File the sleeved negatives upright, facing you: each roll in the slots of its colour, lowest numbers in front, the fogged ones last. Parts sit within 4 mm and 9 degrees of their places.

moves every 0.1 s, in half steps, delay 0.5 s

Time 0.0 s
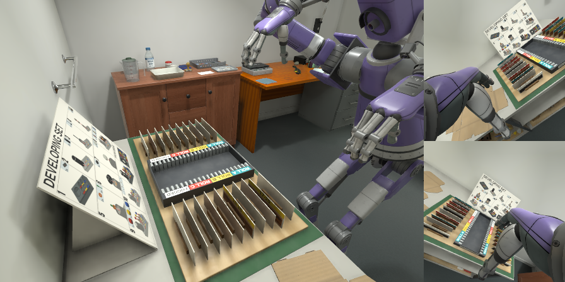C532 R541536417500600500407500463096t515488623i521606624m504606625r487607622e556513497 L581560345500600500593500537096t515512623i521394624m504394625r487393622e658547315

hold
B502498501
B506492503
B512485506
B517478509
B521473510
B525468512
B527466513
B526467513
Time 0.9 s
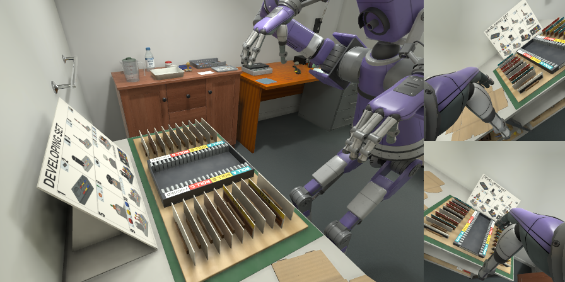C532 R539536417500600500407500462096t515488623i521606624m504606625r487607622e552513498 L579560345500600500593500538096t515512623i521394624m504394625r487393622e656547317

B524470512
B521473511
B517479508
B511486506
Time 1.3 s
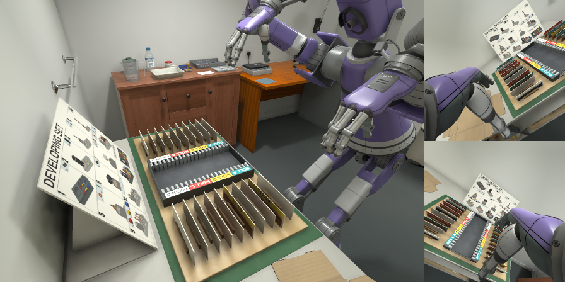C532 R527536421500600500409500460096t515488623i521606624m504606625r487607622e541513501 L570560350500600500591500541096t515512623i521394624m504394625r487393622e649547322

B506493503
hold
hold
hold
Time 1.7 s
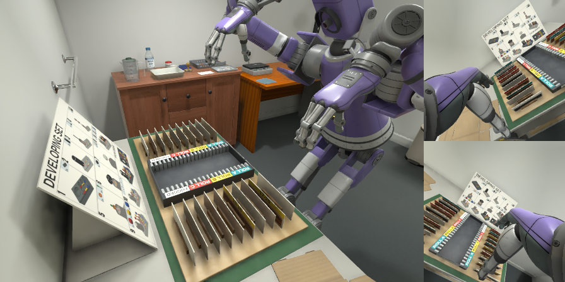C532 R513536424500600500410500456096t515488623i521606624m504606625r487607622e524513505 L559560355500600500590500544096t515512623i521394624m504394625r487393622e639547330

hold
hold
hold
hold
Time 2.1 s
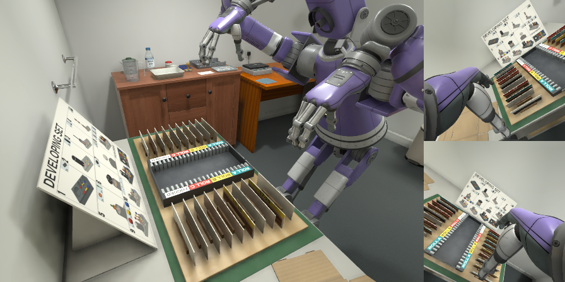C532 R510536425500600500410500456096t515488623i521606624m504606625r487607622e519513506 L556560356500600500590500544096t515512623i521394624m504394625r487393622e636547333

hold
Li499500500m500510500r500504501
Li497500500m500534493r500524499
Li495500500m501555471r501558481
Li495500500m502548457r502559455
Lm502526462r503537450
hold
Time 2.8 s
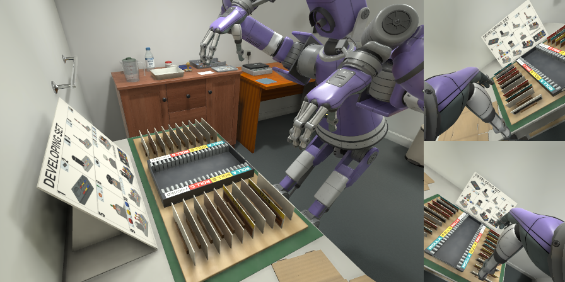C532 R511536425500600500410500456096t515488623i521606624m504606625r487607622e520513506 L557560356500600500590500544096t515512623i521394624m504394625r487393622e636547333

Lm500502493
Lm500500495r500500495
Lm500500496r500499496
hold
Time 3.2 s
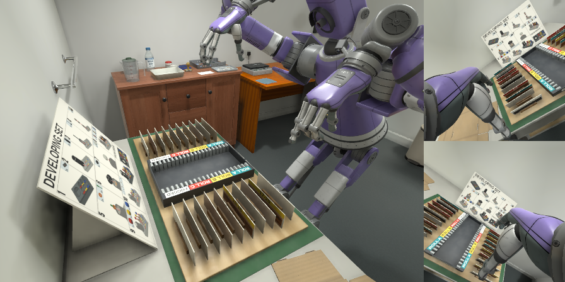C532 R511536425500600500410500456096t515488623i521606624m504606625r487607622e520513506 L557560356500600500590500544075t515512623i516395624m505449598r488450602e636547333

Ri499500500m500495500r500499500 Lr500500499
Ri497500500m500471496r500482501
Ri495500500m501447477r501452490
Ri495500500m502448460r502438461
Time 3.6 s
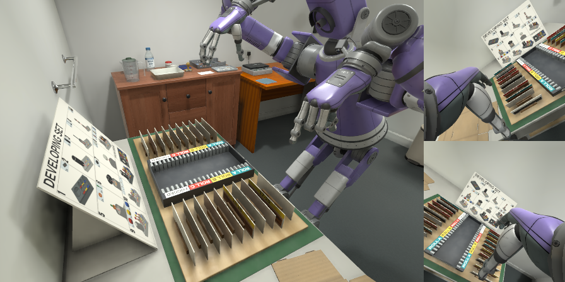C532 R511536425500600500410500456096t515488623i521606624m504606625r487607622e520513506 L557560356500600500590500544072t515512623i515395624m506456576r490460568e636547333

Rm502469456r502457449
Rr502483462
Rm500499489r501498481
Rm500500496r500500492
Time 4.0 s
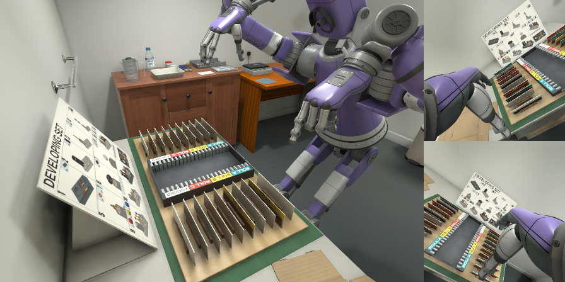C532 R511536425500600500410500456096t515488623i520606624m504596625r487602622e520513506 L557560356500600500590500544072t515512623i515395624m506456574r490460566e636547333

hold
Rt500501500i500496501r500500498 Lt500499500i500504501
R495510509t500506502i500488502 L494512497t500494502i500512502
R488526522t500512501i500483501 L488528495t500488501i500517501
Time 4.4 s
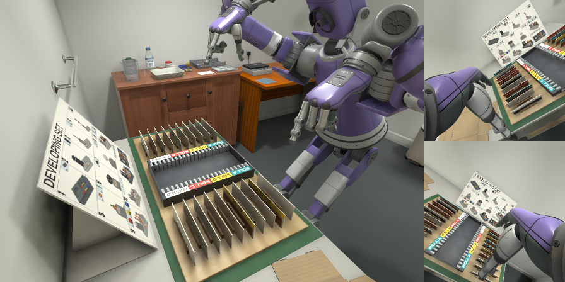C532 R511536425500600500410500456072t515488623i515605624m506544578r490541574e520513506 L557560356500600500590500544072t515512623i515395624m506456574r490460566e636547333

R481546539t500515501i500486501 L481548491t500485501i500514501
R474560552i500489500 L473564489i500511500
R469572561t500510500i500488500 L470574486t500490500i500512500
R466578567t500512500i500489500 L470574486t500488500i500511500
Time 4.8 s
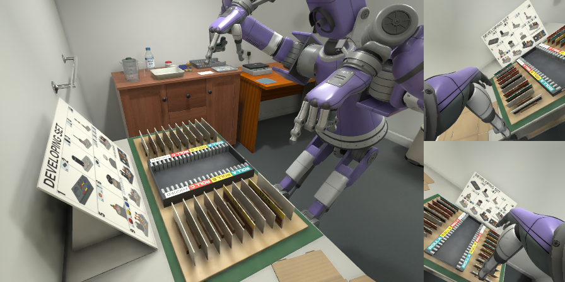C532 R511536425500600500410500456070t515489623i515603624m506544574r490540566e519514507 L556560356500600500590500544070t515511623i515397624m506456574r490460566e636547333

R465582571t500511500i500488500e514554583 L474560487t500489500i500512500
R467580570t500510500i500488500 L483542492t500490500i500512500
R467584572t500509500i500487500 L490524496t500491500i500513500
R465582571t500509500i501488500 L496510499t500491500i501512500
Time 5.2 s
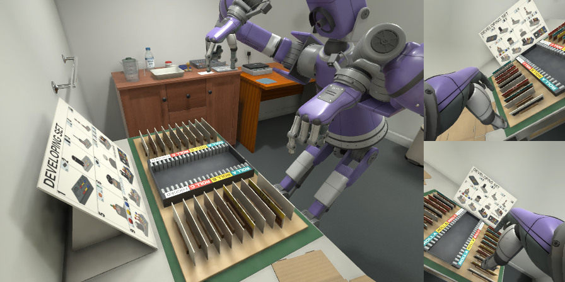C532 R507544432500600500410500456047t515503625i515586626m506544574r490540566e518519515 L553569354500600500590500544047t515497625i515414626m506456574r490460566e636550333

R468574565t500510500i500493500 Lt500490500i500506500
R470570559t500511500 Lt500489500i500504500
R477556546t500502499i500497499 Lt500498499i500504499
R483538533t500505498i501493498m500500499r500500498 Lt500495498i501508498m500500498r500500498
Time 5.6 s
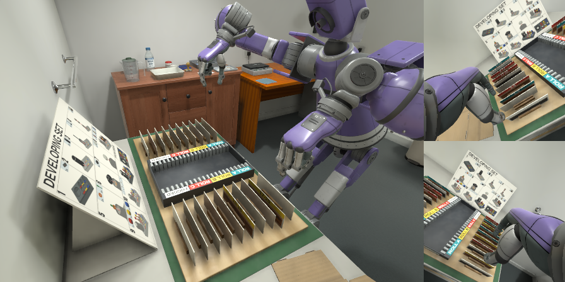C532 R500561447500600500410500456027t515516625i515571626m506544574r490540566e521531532 L547582352500600500590500544027t515484625i515429626m506457574r490460566e636554333

R491520519t500504500i500500499m500499500r500500501 Lt500496500i500499500m500499500r500500499
R496508507t500503501i500502501m500500501r500500501 Lt500497501i500497501m500500501r500500501
Rt500503501m500500501r500500501 Lt500497501m500500501r500500501
Rt500502499i500498500 Lt500499500
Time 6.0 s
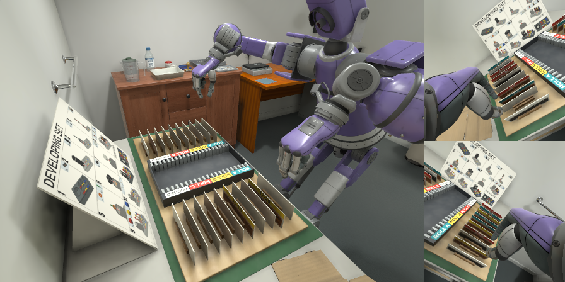C532 R492579462500600500410500456008t515529625i515560626m506544574r490540566e529543548 L547583352500600500590500544008t515471625i515440626m506457574r490460566e636555333

Rt500502500i499500500 Lt500498500
R504508496i500501500 L500508506
R509520490 L498520514
R517536481i500501500 L494536524
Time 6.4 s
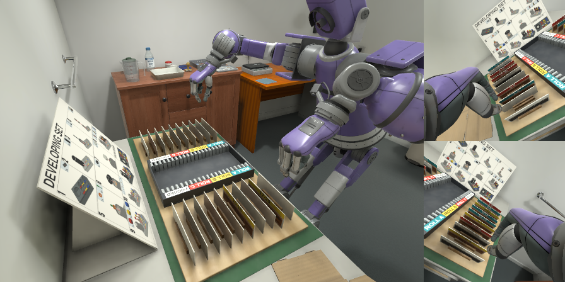C532 R491583466500600500410500456004t515532625i516559625m506544574r490540566e531544550 L547583352500600500590500544004t515468625i516441626m506456574r490460566e636555333

R523548475e488504489 L492546533
R524552473 L493552537
R523552472 L493552537e486516501
R520544478 L493544531
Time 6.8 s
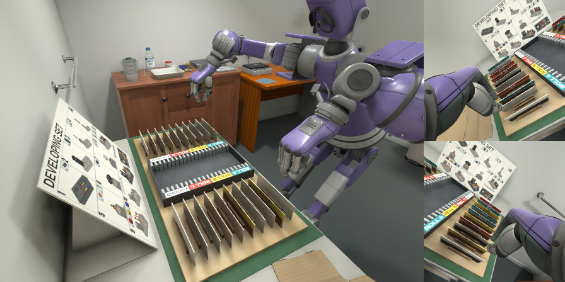C532 R491584465500600500410500456003t515534625i516559626m506544575r490540566e530545549 L547584353500600500590500544003t515466625i516441626m506456574r490460566e635556333

R515532484 L495530523
R508518491 L499518513
hold
L500502500
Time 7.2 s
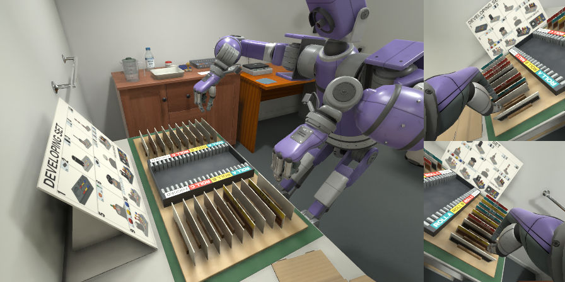C532 R495593460500600500410500456003t515534625i516559626m506544575r490540566e528546547 L546593358500600500590500544002t515466625i516441626m506456574r490460566e633559333

hold
hold
hold
R501512501
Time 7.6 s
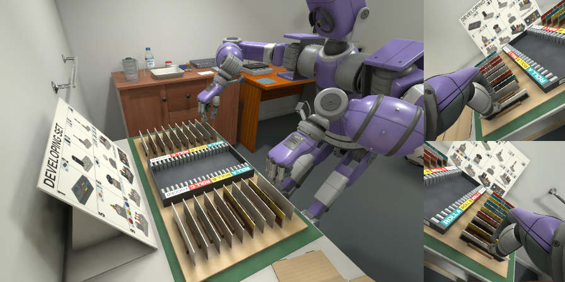C532 R498600457500600500410500456003t515534625i516559626m506544575r490540566e526548544 L545600363500600500590500544002t515466625i516441626m506456574r490460566e630561334

R501524501
R500530500
R499528499
R500522500
R500514500
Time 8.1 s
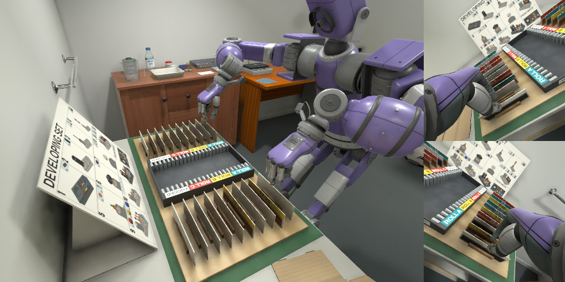C532 R498600457500600500410500456003t515534625i516559626m506544575r490540566e526548544 L545600363500600500590500544002t515466625i516441626m506456574r490460566e630562334

hold
R500502500
hold
hold
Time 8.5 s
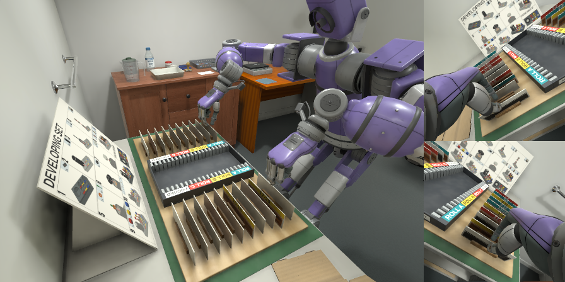C532 R498606457500600500410500456003t515534625i516559626m506544575r490540566e526550543 L545600363500600500590500544002t515466625i516441626m506456574r490460566e630562334

Rt500506500i501495500
hold
Rt500506500i501494500
Rt499505500i500495500
Rt500505498i500495498m500500499r500500499
Rt501509496i501492496m500500497r500500497
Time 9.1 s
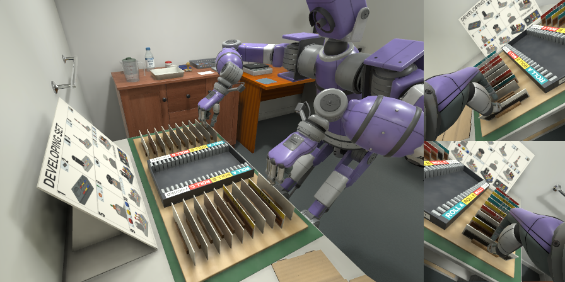C532 R498607457500600500410500456002t515534625i516559626m506544575r490540566e526551543 L545600363500600500590500544002t515466625i516441626m506456574r490460566e630561334

Rt501513495i502489495
Rt501512496m500500497r500500497
R500496500t501511496m500500497r500500497
R500490500m500500497
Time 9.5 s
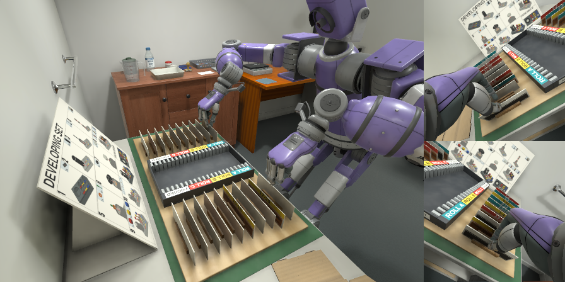C532 R498607457500600500410500456000t515540625i516554626m506544575r490540566e526551543 L545600363500600500590500544002t515466625i516441626m506456574r490460566e630561334

R500476500m500500497r500500497
R500456500
R500442500m500500497r500501497
R500436500
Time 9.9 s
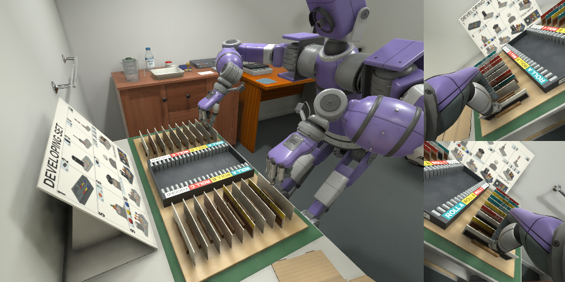C532 R498607457500600500410500456000t515542624i516554625m506544571r490540563e526551543 L545600363500600500590500544002t515466625i516441626m506456574r490460566e630561334

R495442490m500500497r500501498
R487456475e483476477
R476472452499502501500m500500497r500501498
R467488432497504500500
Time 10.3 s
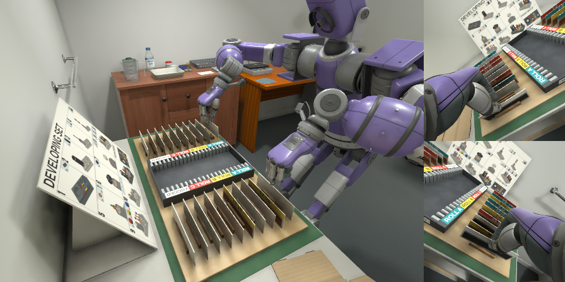C532 R498600457500600500410500456000t515542624i516554625m506544568r490540559e526549544 L545600363500600500590500544002t515466625i516441626m506456574r490460566e630562334

R461498418497504500500
R457500410496504502500
R456500406494504503500e467494411
R454500405494504503500
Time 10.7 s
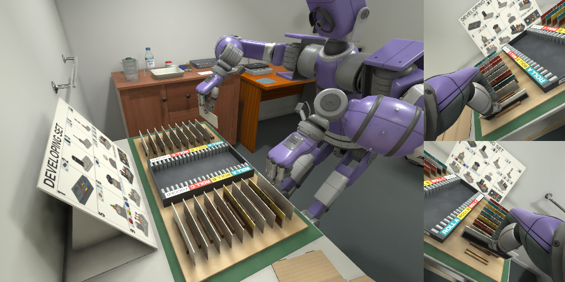C532 R497589453500600500410500456000t515542624i516554625m506544565r490542557e524545542 L545600364500600500590500544002t515466625i516441626m506456574r490460566e630561334

R454500405494504503500
R456502406496504502500
R454500407494506503500
R454502407494506503500e497502408
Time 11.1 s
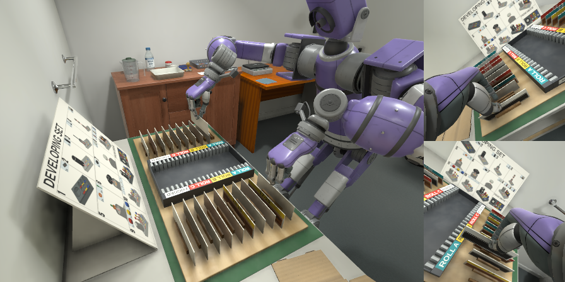C532 R488589436500600497409499459000t515542624i516554625m506544563r490542556e516544526 L545600363500600500590500544002t515466625i516441626m506456574r490460566e630561334

R454502405494504503500e502500399
R453500403494504503500e511500399
R455498410494504503500e516508399
R458498419494504503500e524508405
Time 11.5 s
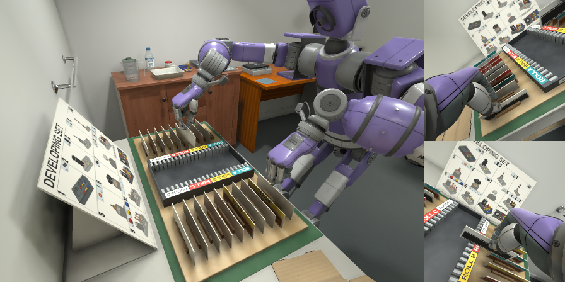C532 R478589415499600495408497462000t515542624i516554625m506544563r490542556e511543506 L545600363500600500590500544002t515466625i516441626m506456574r490460566e630561334

R467504432
R475500450497504503500
R485500472
R492498488
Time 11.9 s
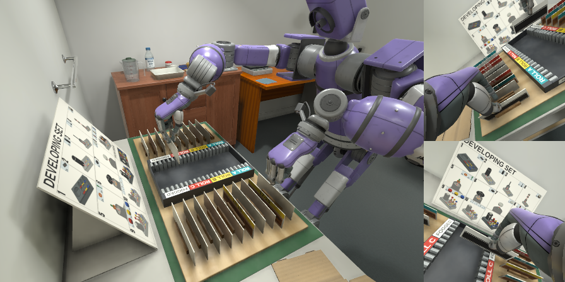C532 R469589395498600491406495465000t515542624i516554625m506544563r490542556e512544484 L545600363500600500590500545002t515466625i516441626m506456574r490460566e630562334

hold
R499502501499500501500
hold
R500500500
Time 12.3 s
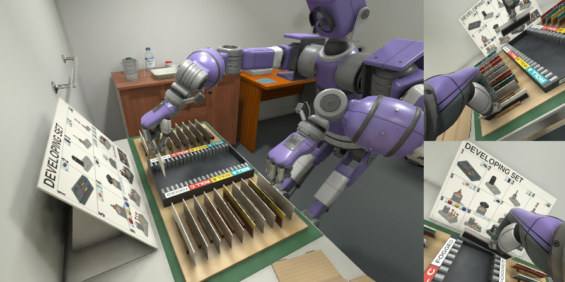C532 R462589382497599490406494467000t515542624i516554625m506544563r490542556e517545466 L545600363500600500590500544002t515466625i516441626m506456574r490460566e630561334

R500506500500498500500 L500502500
R499518499501492499500 L499506499
R499530499501490499500 L497510500
R500534497 L497510500
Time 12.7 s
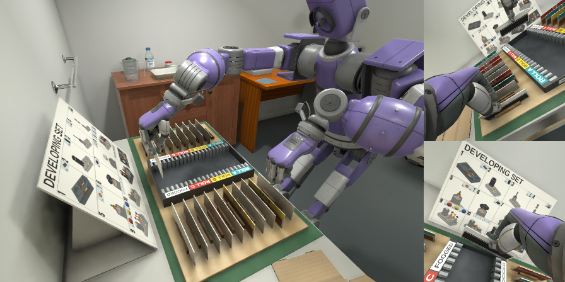C532 R462589382496599489406493468000t515542624i516554625m506544563r490542556e518545464 L545600363500600500590500544002t515466625i516441626m506456574r490460566e630561334

R499532499500496500500 L499510499
R500530500 L500512500
R499526501 L500514500
R497520506 L499514501
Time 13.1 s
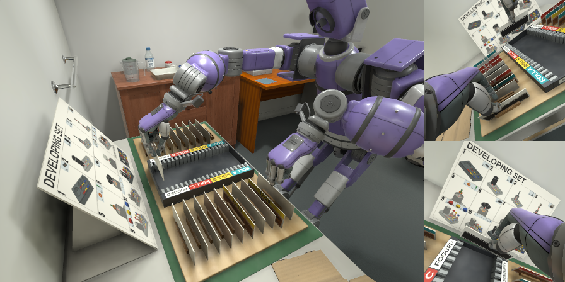C532 R462591381497599489407493464000t515542624i516554625m506544563r490542556e518546464 L544601363500600500590500544002t515466625i516441626m506456574r490460566e630562334

R497518506 L500514500
R497516503501500499500 L500514500
R500518497504500501500 L500512500
R504518493509500505500 L500510500
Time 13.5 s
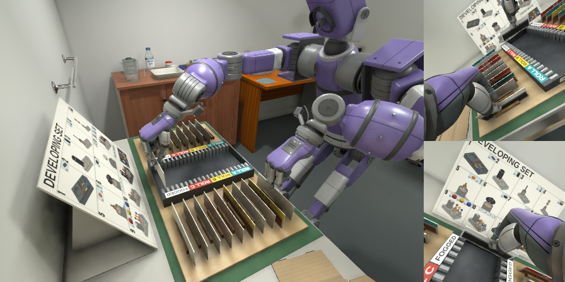C532 R462598381497599489408494462000t515542624i516554625m506544563r490542556e518551465 L544603363500600500590500544002t515466625i516441626m506456574r490460566e630563334

R504518493512500505500 L500508500
R503516494510500504500
R503512494506500503500 L500502500
hold
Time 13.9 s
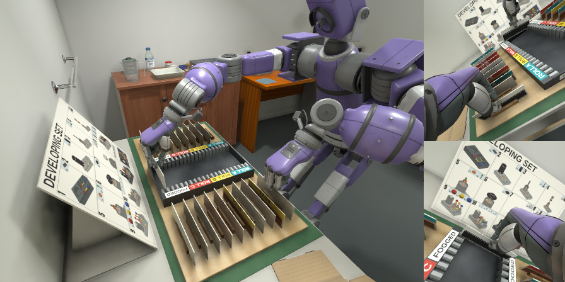C532 R461602382497600491408494462000t515542624i516554625m506544563r490542556e518553464 L544606363500600500590500545002t515466625i516441626m506456574r490460566e631564334

hold
hold
R500500500t501505498i501494498 Lt499494500i500506500
R500502500t501500500i500499500
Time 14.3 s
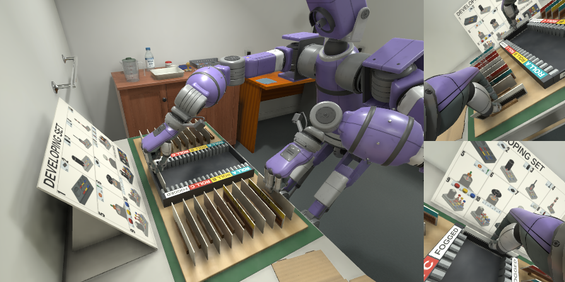C532 R462605381495600497408494461000t515542624i516554625m506544563r490542556e520553460 L544607363500600500590500545002t515466625i516441626m506456574r490460566e631564334

Rt500499500i500501500 Lt500494499i501507499
R500502500t500499500i500502500
Rt500498500i500502500 Lt501494498i501508498m500500499r500500499
R500500500t500498500i500503500 Lt501490496i502511496m500500497r500500497
R500494500t500497500i499503500 L500494500t501488496i502513495
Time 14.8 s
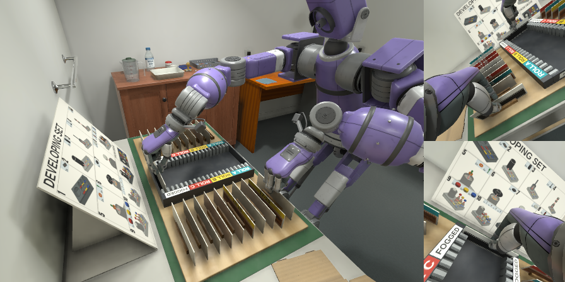C532 R462606380494600497408494461000t515542624i516554625m506544563r490542556e520554459 L544608363500600500590500544001t515465625i516441626m506456574r490460566e631564334

R502488504t500496500m500498503r500499504 L500484500t501488496m500500497r500500497
R508476521m500499507r500499505e482480535 L500464500m500500497r500500497
R516470542i500501500m500500505r500500507e469472561 L500448500i502511496m500500497r500500497
R524470565501498499500t500499500m500500503r500499506 L500438500m500500497r500500497
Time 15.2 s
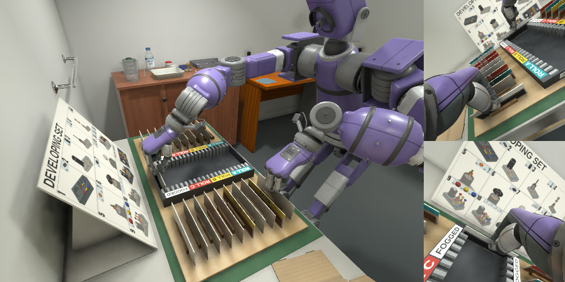C532 R462606380494600497408494461000t515539624i516556625m506544563r490542556e520554459 L544607363500600500590500544000t515460624i516447626m506456574r490460566e631564334

R532478583m500501504r500499505 L497438503
R537486599501498496500 L482448505501500501500m500500497r500499497
R540498604501498496500m500501504 L462464509
R541502607501496496500e490494615 L438480514500498503500i502512495m500500497r500499498
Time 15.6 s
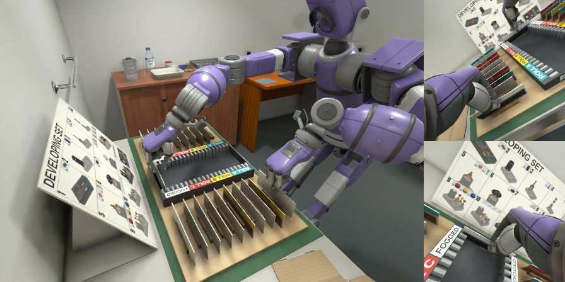C532 R463603382494600497408494461000t515535624i516559625m506543566r490541559e519552462 L544604363500600500590500544000t515460624i517448626m506456570r490460562e630563334

R542504606m500500502e500492610 L422494518500496503500
R544504610504498496500 L409500520502496504500m500499498r500499499
R542506608504498496500 L405502522500496506500
R542504608503496494500 L401500523500494506500e411502533
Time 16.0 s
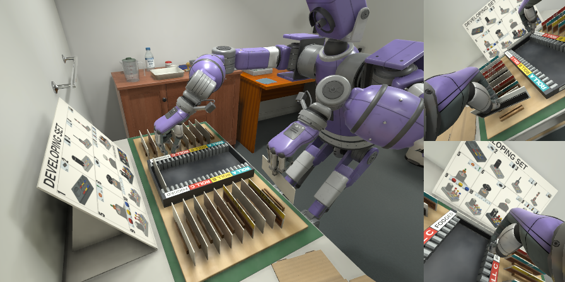C532 R469599398495600498408494460002t515535624i516559625m507543571r490540565e512548484 L543591364499600500590500545000t515459624i517447626m506456567r490460559e627560333

R542504608 L399500525500494506500
R539502597503498497500 L402500522500496506500
R535504586503498497500 L402502522500496506500
R524502565 L402500522500496506500
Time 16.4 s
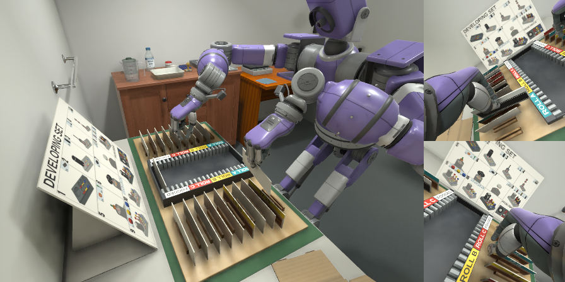C532 R478599421496600498409496458002t515535624i516559625m507544574r490540566e511547508 L527589367498600501589501546000t515459624i517448625m506456564r490458557e611562337

R516502547 L399500522500496506500
R508502524 L400500520500494506500
R502500507501498499500 L399500522500494506500e432482566
Re498492496 L408502521500496506500
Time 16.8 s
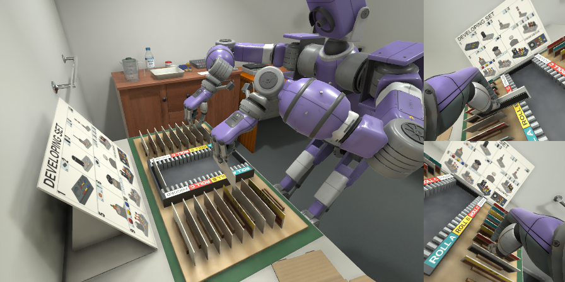C532 R487600443498600499410498457002t515535624i516559625m507544574r490540566e518548530 L506589372495600502587503549000t515459624i517448625m506455563r490458556e592562345

L419500518500496506500
R501500499 L440500513
L458500508502498504500
L477500501
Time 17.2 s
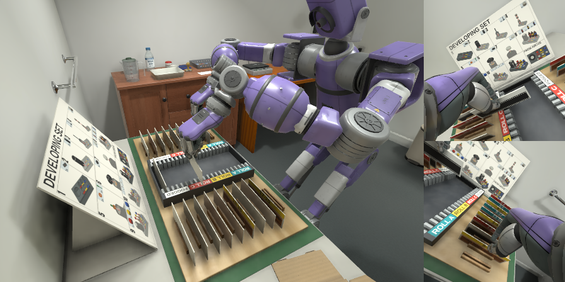C532 R491600454499600500410499456002t515535624i516559625m507544574r490540566e523548540 L485589377492600503585505553000t515459624i517448625m506455563r490458556e576561357

R500500500 L493500499
hold
L500500500499500501500
hold
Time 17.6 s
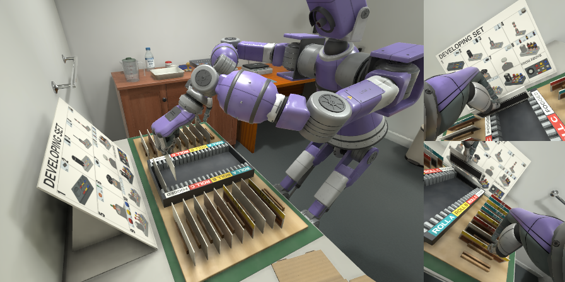C532 R491600453500600500411500455002t515535624i516559625m507544574r490540566e523547540 L468589381490599503583507555000t515459624i517448625m506455563r490458556e565557371

L500502500
R500502500 L500512500
R500506500 L500524500500500503500
R500508500 L499532499499498504500t503489496m500500499r500499499
